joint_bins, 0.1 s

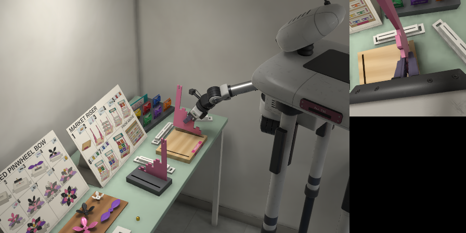R joints 74 93 -109 116 -120 39 38, 778 -90 879, 59 19 -78, 32 -95 0, 6. Torso joints 681. Base. Camera -504 1304 2113, 59 -60 -54, -72 -70 0

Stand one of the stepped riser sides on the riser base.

128 126 127 128 126 128 129 0 128 128 128 128
